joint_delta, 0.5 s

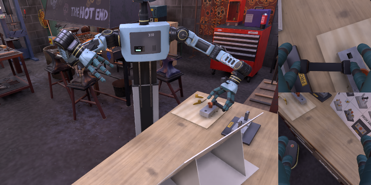R joints 71 47 -39 77 -72 96 -150, 549 -209 388, 8 73 -68, 100 -2 9, 112, tips 19 -66 131, 19 66 131, -19 66 131, -19 -66 131. L joints 5 61 -2 91 96 -79 20, 463 365 132, 21 -57 -79, -93 -36 1, 103, tips 19 60 131, 19 -60 131, -19 -48 134, -19 52 133. Torso joints 821. Base. Camera 1398 -96 705, -89 3 -45, 6 100 -5

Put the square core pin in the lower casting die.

R499501501501501500500500 L778410370204351525561501i500500500m500510501r500490501 B500500500
